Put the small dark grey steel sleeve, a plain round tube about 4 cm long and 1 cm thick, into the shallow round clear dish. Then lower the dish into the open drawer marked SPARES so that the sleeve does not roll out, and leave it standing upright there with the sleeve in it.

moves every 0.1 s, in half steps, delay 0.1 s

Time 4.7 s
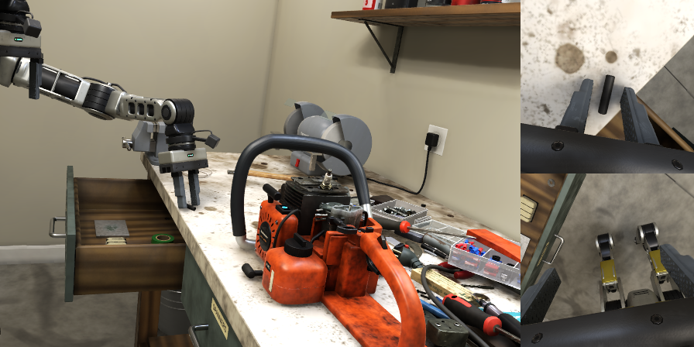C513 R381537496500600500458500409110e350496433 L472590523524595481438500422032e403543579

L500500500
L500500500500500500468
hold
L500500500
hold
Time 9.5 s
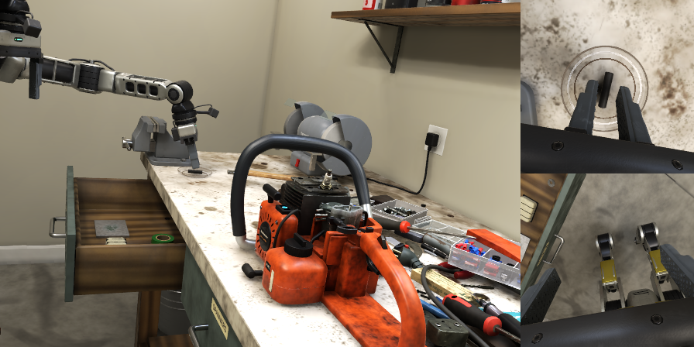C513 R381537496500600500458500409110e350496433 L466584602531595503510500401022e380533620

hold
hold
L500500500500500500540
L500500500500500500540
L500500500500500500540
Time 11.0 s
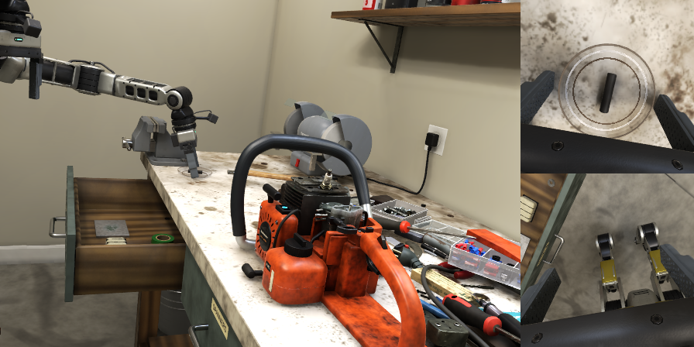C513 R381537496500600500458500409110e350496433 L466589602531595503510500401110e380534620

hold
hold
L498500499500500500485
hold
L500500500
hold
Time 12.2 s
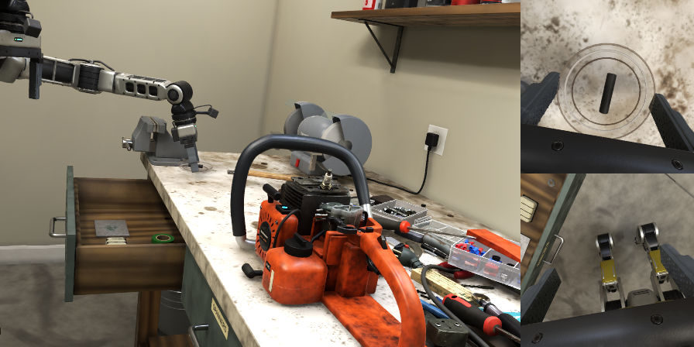C513 R381537496500600500458500409110e350496433 L466584602531595503510500401099e380533620

hold
hold
L493498489500502500500
L484498476500504500500
L475496461500506500500
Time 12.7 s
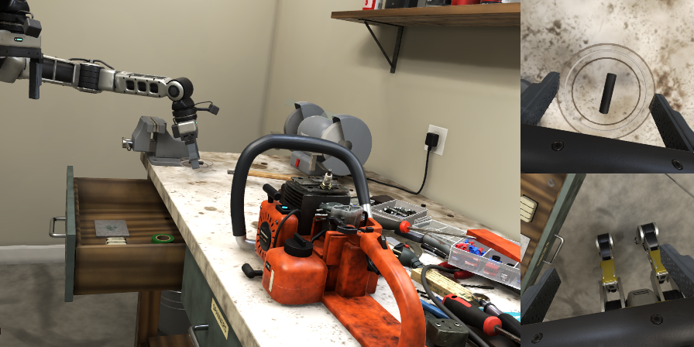C513 R381537496500600500458500409110e350496433 L465582601531595503510500400099e380532620

L468494450500508500500
L460496435500510500500
L455496428499512502500
L454498422499512502500e499494502
L453500420500512500500
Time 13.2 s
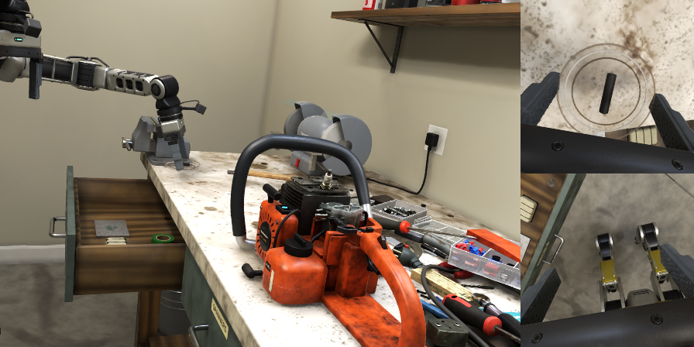C513 R381537496500600500458500409110e350496433 L456581586531595501502500400099e377531622

L454502418500514500500
L456506419499514502500
L459512418499514502500
L459516418500514500500
L460522419500514500500
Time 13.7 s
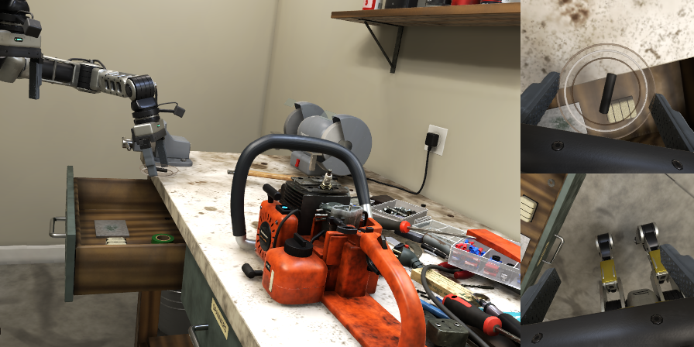C513 R381537496500600500458500409110e350496433 L445582564531595497489500401099e380533620

L464528421497514501500
L468536422499514502500
L472542424500514500500
L477550427500514500500e523536458
L482558430498516499500e521532459
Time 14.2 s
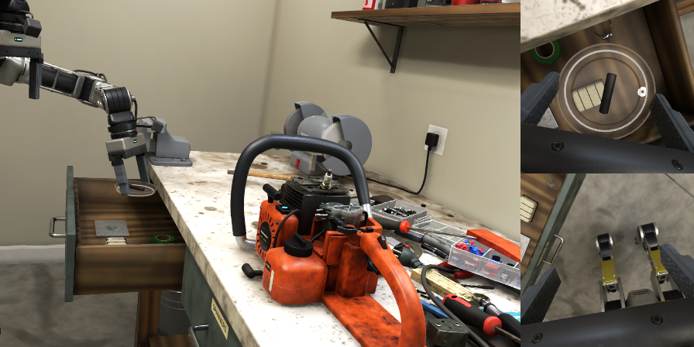C513 R381537496500600500458500409110e350496433 L436591543530595493477500403099e386542611

L492566441498516499500
L501574452500518500500
L513580471500518500500
L523582486500518500500
L531582500500516500500
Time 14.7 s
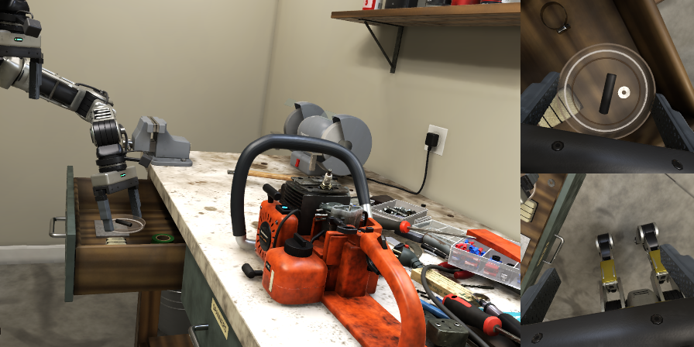C513 R381537496500600500458500409110e350496433 L435609528528595488462500408099e390551601

L532580505500514500500
L527570510498512499500
L521558508499508497500
L513544506501504498500
L507532504500502500500
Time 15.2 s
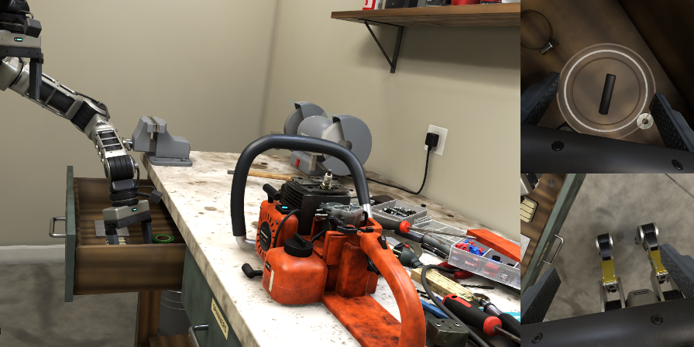C513 R381537496500600500458500409110e350496433 L442629529527595485451500413099e389558596

L503522502
L502518501
L500510500
hold
hold
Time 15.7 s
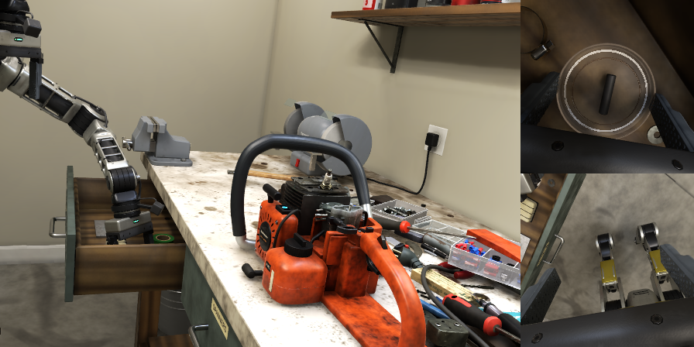C513 R381536496500600500458500409110e350496433 L443635530527595484450500413099e389560594

L500502500500500500511
hold
hold
hold
L500494500
L498482499
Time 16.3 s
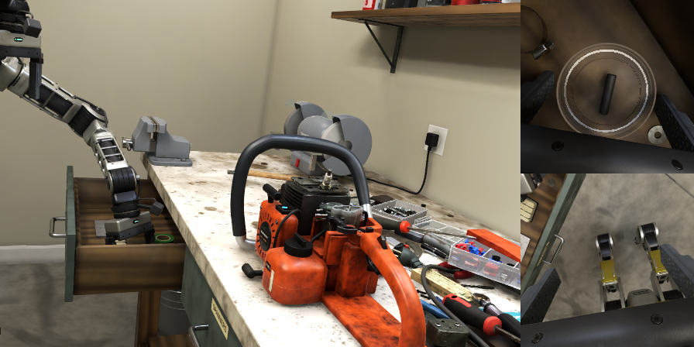C513 R381537496500600500458500409110e350496433 L443635530527595485450500413110e389560594

L492464498
L483446494e506474518
L467432489
L451422484
L453416485
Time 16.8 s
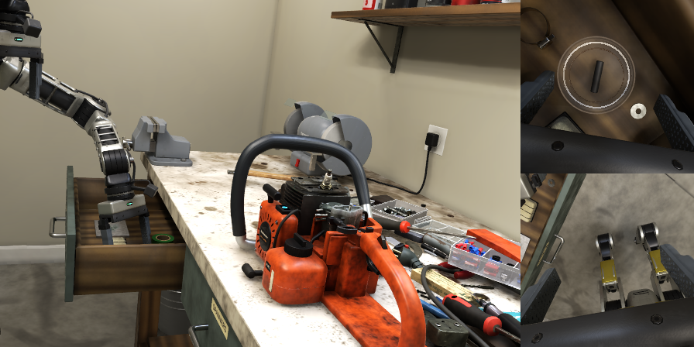C513 R381537496500600500458500409110e350496433 L437622528527595484450500413110e389555598

L471410489
L497406498
L518404504
L528416508
L525438508
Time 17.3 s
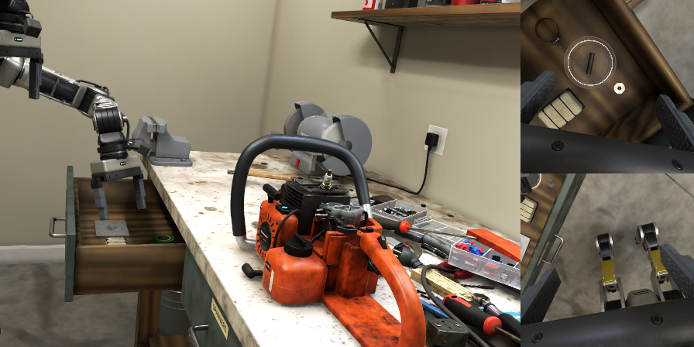C513 R381537496500600500458500409110e350496433 L435597527527595484450500413110e391548602

L517464506
L510484504
hold
hold
L500502500
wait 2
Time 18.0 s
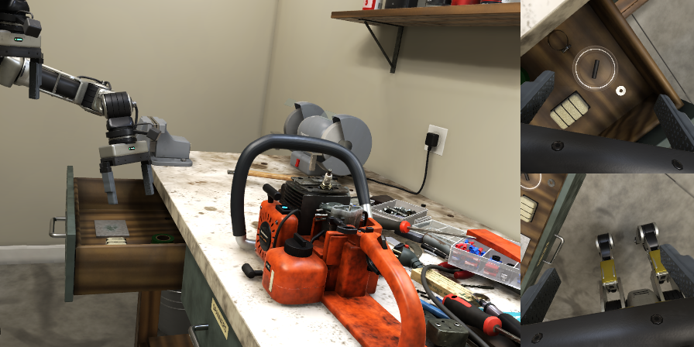C513 R381537496500600500458500409110e350496433 L438591528527595484450500413110e392545602

L500502500
hold
hold
hold
hold
hold
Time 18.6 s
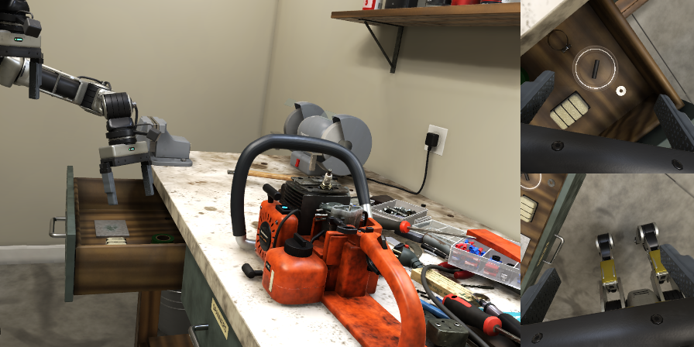C513 R381537496500600500458500409110e350496433 L438591528527595484450500413110e392545602

hold
hold
hold
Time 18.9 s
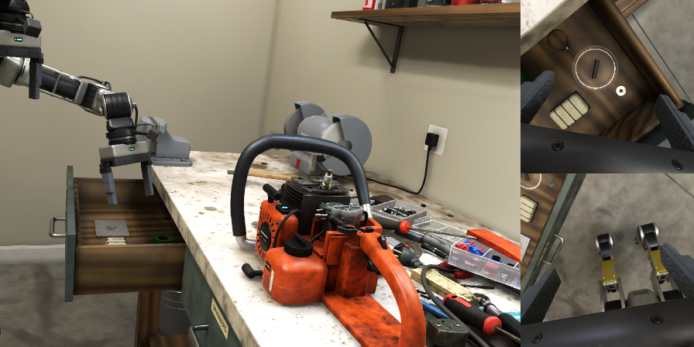C513 R381537496500600500458500409110e350496433 L438591528527595484450500413110e392545602

hold
hold
hold
hold
hold
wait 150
done
